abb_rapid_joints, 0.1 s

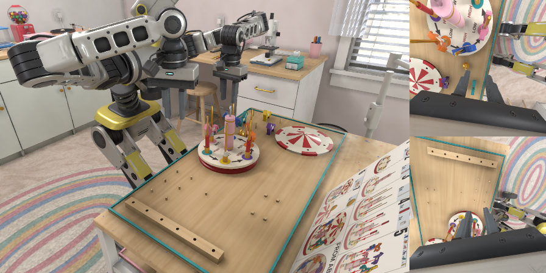R joints 127 59 -102 107 -66 104 117, 385 -270 240, 0 0 -100, -93 -38 0, 26. L joints 111 29 -93 114 110 -89 -11, 350 61 165, 1 -1 -100, -100 9 -1, 34. Torso joints 221. Base. Camera 793 -739 527, -49 72 -50, 83 56 0
T_ROB_R: MoveAbsJ [127.0,58.9,-102.1,107.0,-66.0,103.6,116.6], vmax, fine, tool0;
T_ROB_R: g_MoveTo 26.2;
T_ROB_L: MoveAbsJ [111.2,28.6,-93.3,113.8,109.6,-88.6,-10.5], vmax, fine, tool0;
T_ROB_L: g_MoveTo 34.4;
Set_torso [221.1];
Set_base [0.0,0.0,0.0];

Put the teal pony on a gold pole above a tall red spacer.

T_ROB_R: MoveAbsJ [127.1,58.8,-102.1,106.9,-66.0,103.6,116.6], vmax, fine, tool0;
T_ROB_L: MoveAbsJ [110.3,37.9,-94.4,118.4,108.0,-89.7,-13.7], vmax, fine, tool0;
